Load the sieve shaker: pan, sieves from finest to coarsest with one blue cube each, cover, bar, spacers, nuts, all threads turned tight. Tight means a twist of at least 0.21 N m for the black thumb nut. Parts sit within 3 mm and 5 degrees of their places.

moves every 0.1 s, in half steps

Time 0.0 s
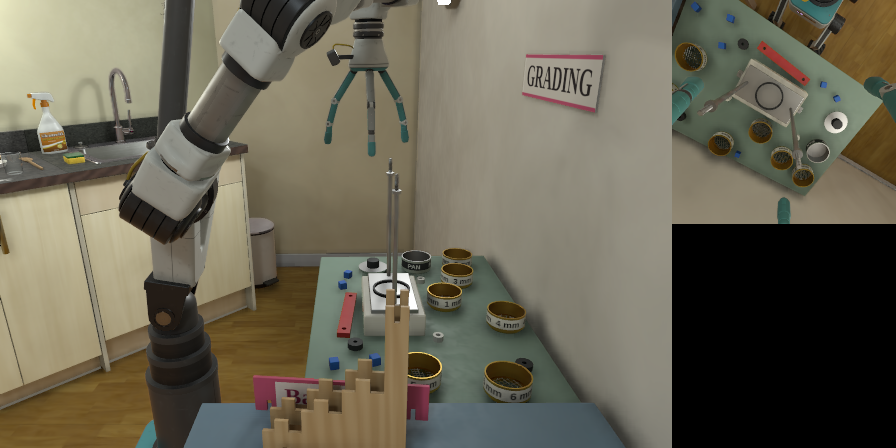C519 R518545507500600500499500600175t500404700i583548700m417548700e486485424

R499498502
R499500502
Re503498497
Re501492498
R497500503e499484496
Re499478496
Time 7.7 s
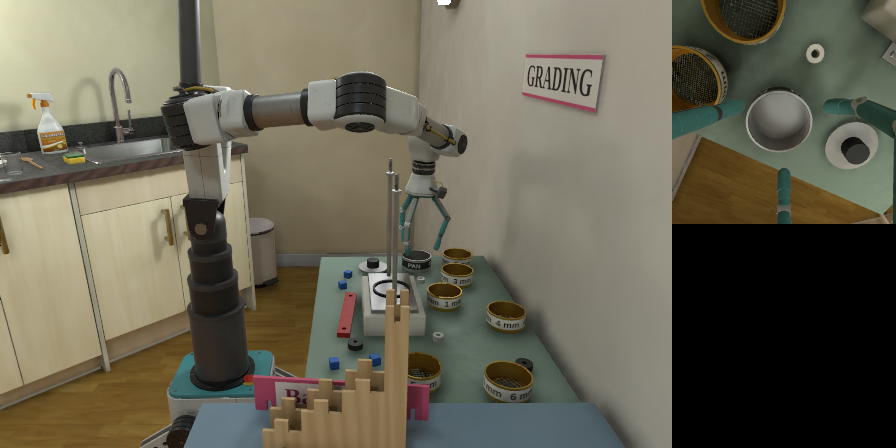C519 R555627563495600500400495503093t500447700i545526699m454527700e512523493

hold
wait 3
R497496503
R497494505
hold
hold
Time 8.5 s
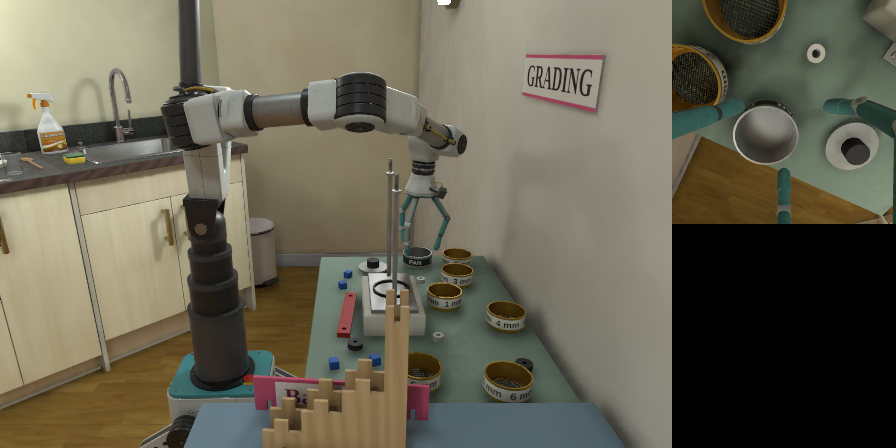C519 R555626563495600500400495503093t500447700i545526699m454527700e512523494

hold
R499498504500496500500
R500498510502490500500
R502496518502482500500e506504515
R506496525502474500500e508502523
R508498531502470500500
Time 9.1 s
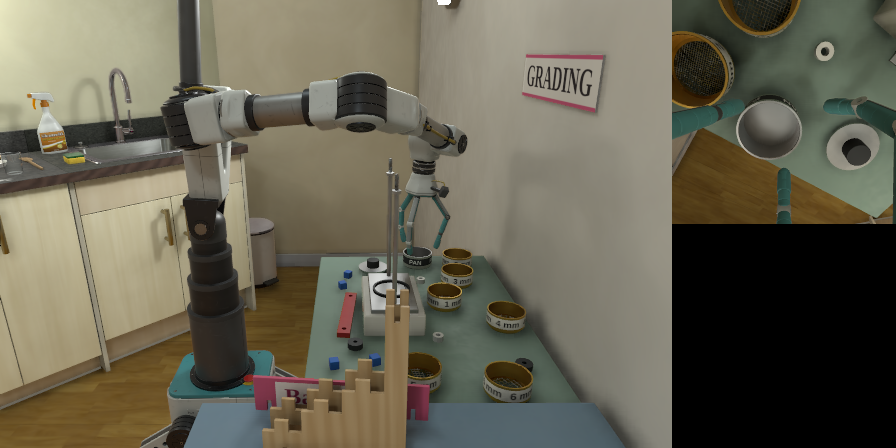C519 R556626566495600500400495494093t500447700i545526699m454527700e513523495

R508500533502468500500
R505500528500474500500
R500500518500480500500
R498500511
hold
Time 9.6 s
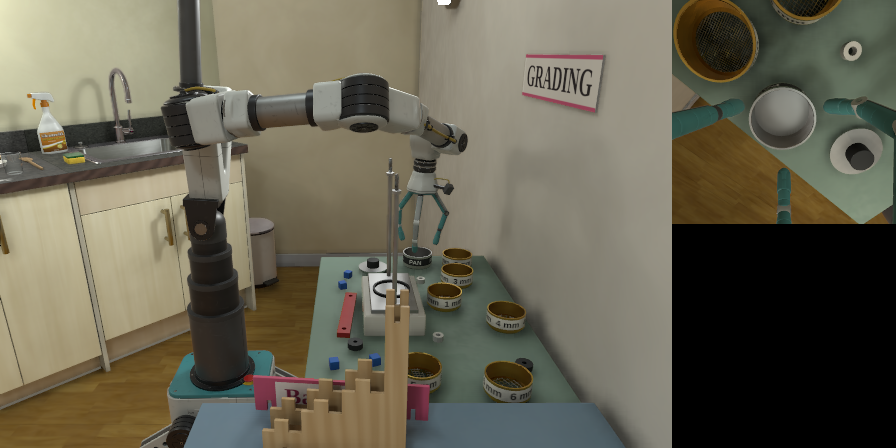C519 R557627571494600500403495476093t500447700i545526699m454527700e514524500

hold
R499498502
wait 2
R498506500
R498516500
R498530500500500498500
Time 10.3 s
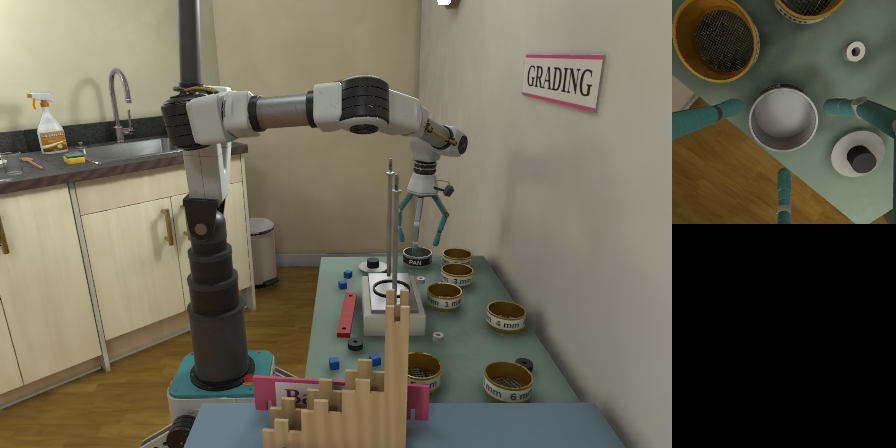C519 R557629571495600500403495476093t500447700i545526699m454527700e515525500

R498540500
R498538500
R499530502
R499518502
hold
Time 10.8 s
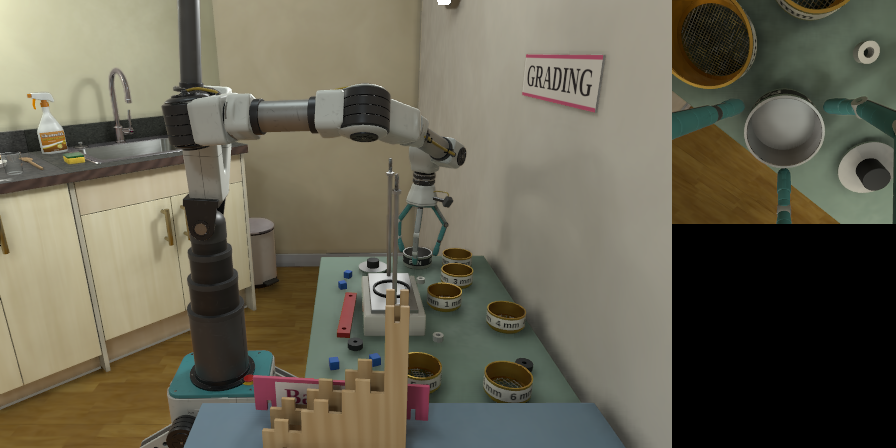C519 R557636570495600500403495476093t500447700i545526699m454527700e515529501

hold
Rt500503500i498499500m502499500
Rt500508500i493496500m507496500
Rt500512500i490494500m510494500
Rt500512500i490494500m510494500
Rt500502499i496498499m503498499
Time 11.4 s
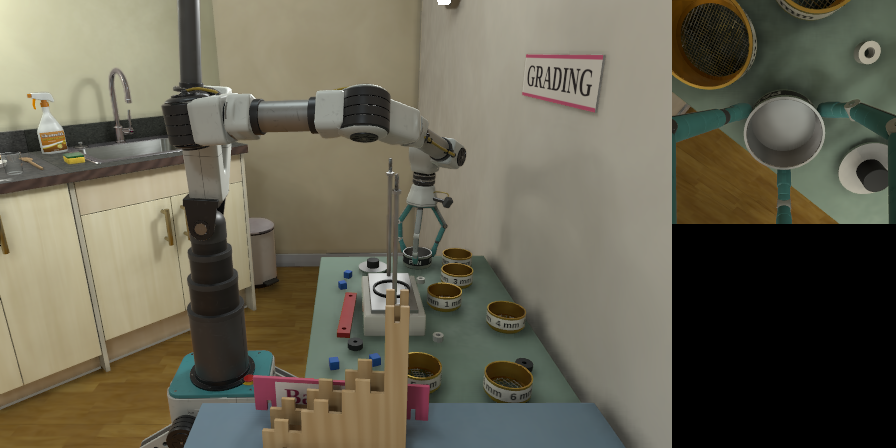C519 R557636570495600500403495476076t500457700i539523700m461523700e515529501

Rt500509498i487492498m512493498
Rt500517496i477486495m523487495
Rt500521496i473484494m527485494
hold
Rt500519497
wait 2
R499486502
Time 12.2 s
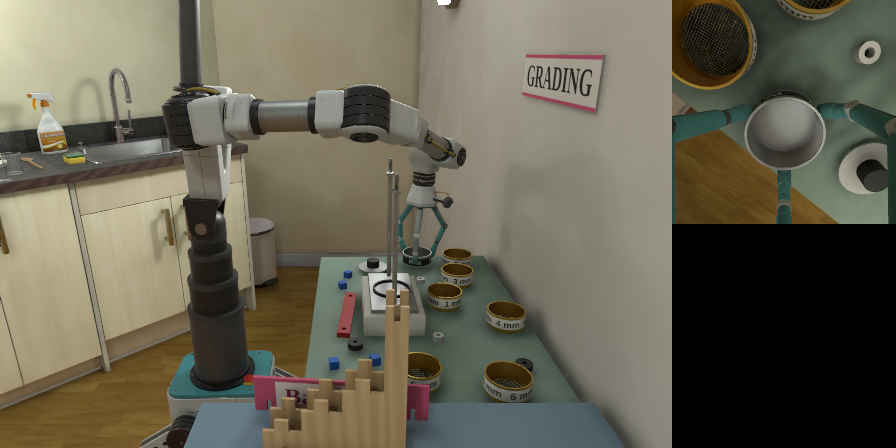C519 R557636570495600500403495476073t500459699i538522699m462522699e515529501

R498474499
R499462486500496500500
R500454465500488500500
R500450434500478502500
R502446407500470502500
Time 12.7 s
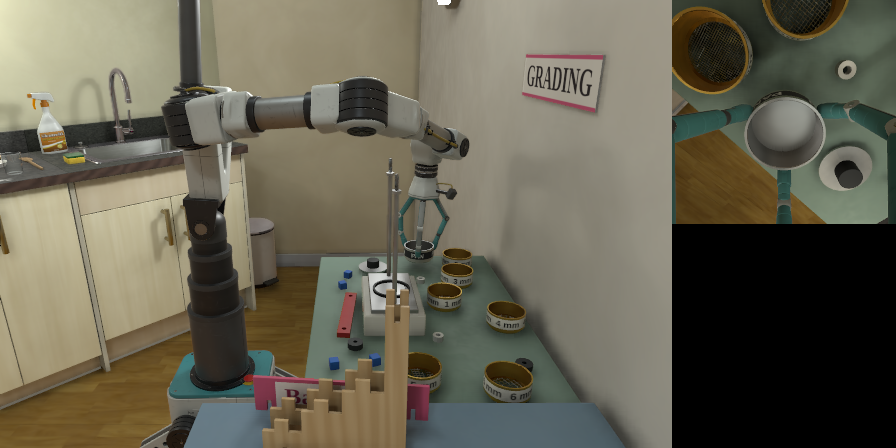C519 R558628563495600500405495469073t500459699i538522699m462522699e513526496

R503446384502464501500
R504450371502460501500
R504454365502458501500e452482405
R504460363500456502500
R497466363500456500500
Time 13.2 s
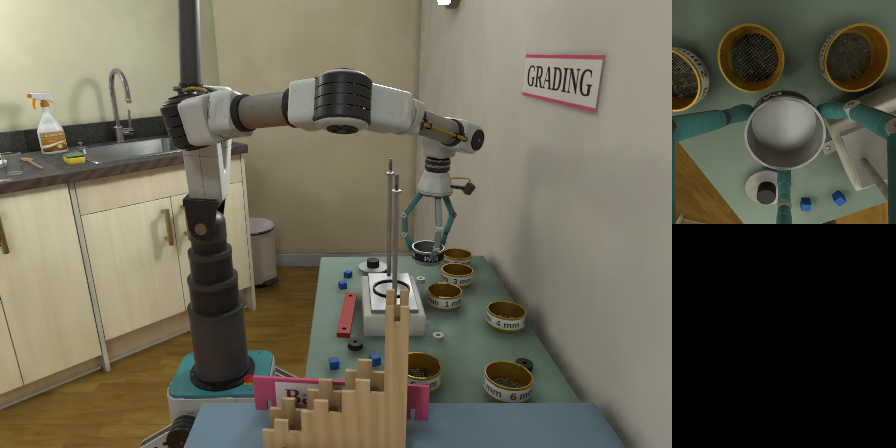C519 R559618536494600500419495442073t500459699i538522699m462522699e504521476

R490470365500458500500
R472474367500460500500
R451476374500462500500
R424478393498464499500e411496406
R401480415498468499500e409492413
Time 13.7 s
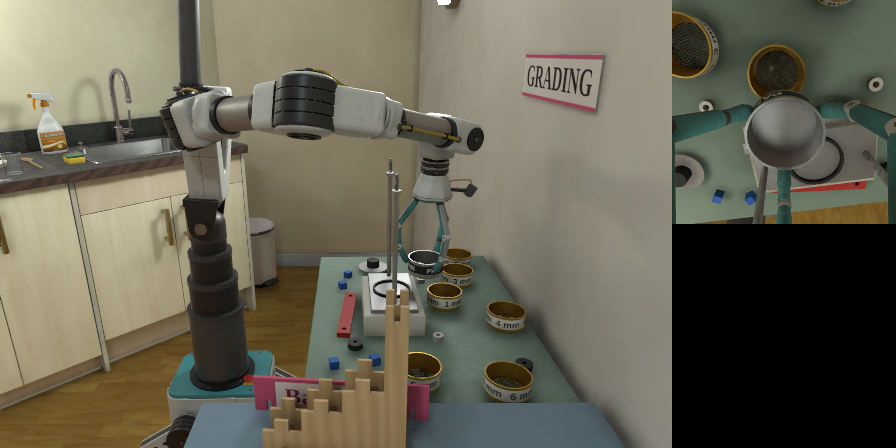C519 R550614509495600499439496421073t500459699i538522699m462522699e489520456

R392482444498476499500
R393486466498482499500t500518497m527486494
R416494484496488499500
R443502493
R471504501
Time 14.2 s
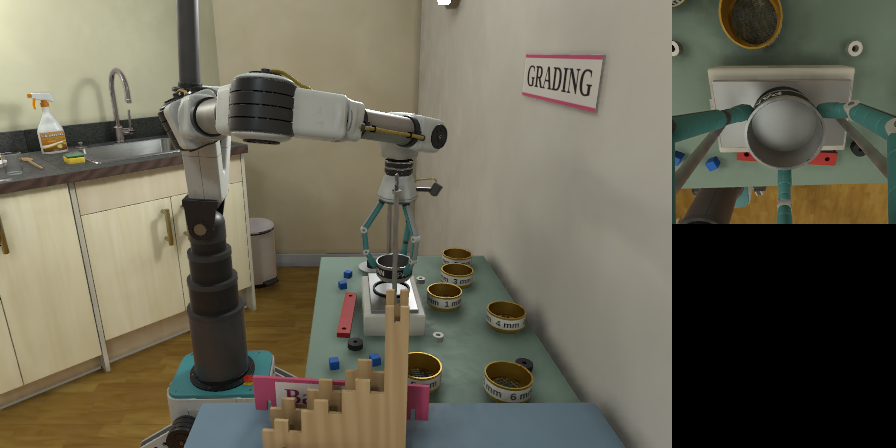C519 R532613502497600497448496415073t500458699i538522699m463522699e473520443

hold
hold
hold
hold
R497504503500498502500
R497512503
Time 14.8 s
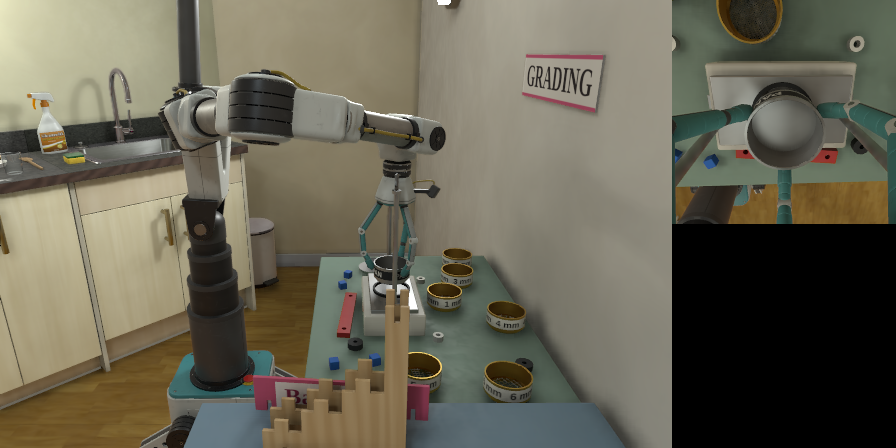C519 R531614502496600496448495415073t500458699i538522699m463522699e473520443

R497518505
R499520504498500500500
R499518502i472485493
R499516502
R499516502
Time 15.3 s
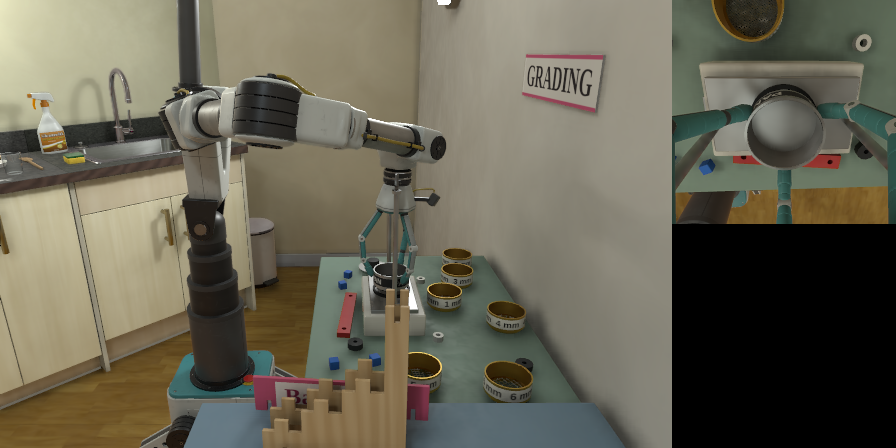C519 R531618502495600496448494415073t500458699i538522699m462522699e475522444

R499514502
R499512502
R498510500t500513498i479488496m520489496
Rt500505499i493496499m507496499
Rt500499500i501500500m499500500
